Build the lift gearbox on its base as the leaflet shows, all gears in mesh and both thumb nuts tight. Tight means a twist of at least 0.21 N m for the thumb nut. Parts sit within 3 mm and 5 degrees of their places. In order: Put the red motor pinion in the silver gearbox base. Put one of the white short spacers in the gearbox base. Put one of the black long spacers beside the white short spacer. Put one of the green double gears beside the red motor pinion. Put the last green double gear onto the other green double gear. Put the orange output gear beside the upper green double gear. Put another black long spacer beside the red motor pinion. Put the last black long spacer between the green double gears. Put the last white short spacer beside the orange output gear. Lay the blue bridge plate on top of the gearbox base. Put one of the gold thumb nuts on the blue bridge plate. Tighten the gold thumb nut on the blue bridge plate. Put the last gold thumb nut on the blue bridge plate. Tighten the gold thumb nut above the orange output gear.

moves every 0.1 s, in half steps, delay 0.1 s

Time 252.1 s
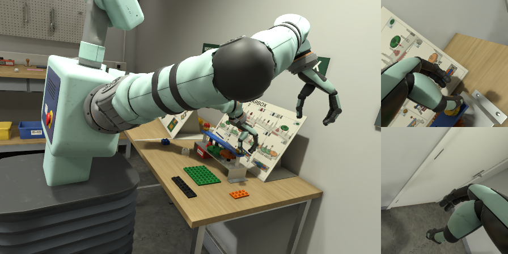C517 R581529399500600500590500457046t513510605i520568606m505569606e522503347 L566584474500600499405499469032t525484604i520440605m505440605e479544505

L452498538t486498500
L466498522t486492499
Lt496497500
hold
L497496495t501500500
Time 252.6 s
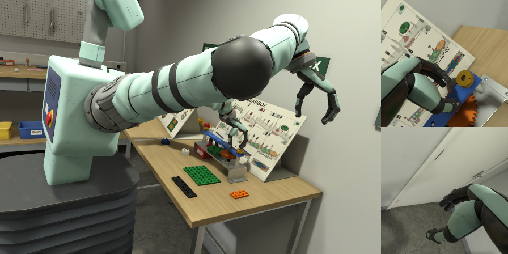C517 R581528400500600500590500457046t513510605i520568606m505569606e522503347 L558584481500600499405500469031t512482604i520439605m506439605e475547518

L493496494t501500500e502492499
L480496481
L472496463502500499500
L486498442
L512498426
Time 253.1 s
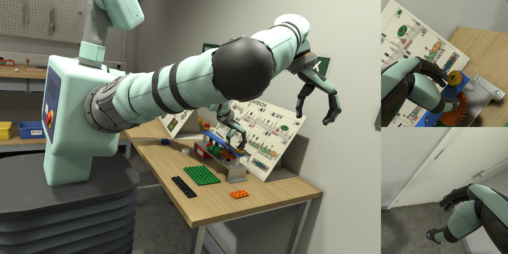C517 R581529400500600500590500457046t513510605i520568606m505569606e522503347 L556584476501600501405501468034t512482604i519432606m506439605e475546517

L530496437i501512499
L540496462i500509499m501509499
L539496504i500502500
L528498537e503486488
L508496565e495484531
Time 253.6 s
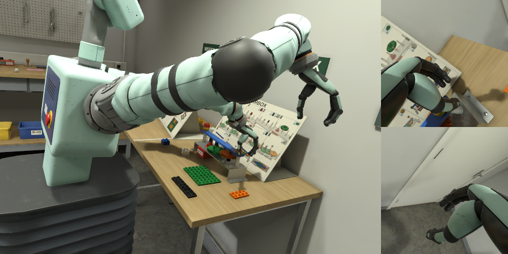C517 R581529398500600500590500457046t513510605i520568606m505569606e521503346 L565584467499600501405500469030t513482604i520440605m505439605e480543502

L483496572i500499500e487496563
L461498553m500499500e481506568
L449498533t488495500e481506559
L452498500t489491499
L461500469t497497500
